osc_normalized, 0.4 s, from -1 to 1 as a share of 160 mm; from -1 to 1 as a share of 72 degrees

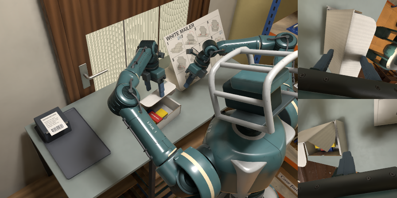R 450 -178 138, 15 39 -91, 19 -91 -37, 0. L 471 -1 190, -20 -3 -98, -97 -11 21, 70. Base. Camera -208 584 1059, 54 -44 -72, -63 -78 1

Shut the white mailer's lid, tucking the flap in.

[0.000, 0.000, 0.000, 0.000, 0.000, 0.000, 1.00, 0.008, -0.003, -0.050, 0.001, 0.002, -0.001, -0.28, 0.000, 0.000, 0.000]
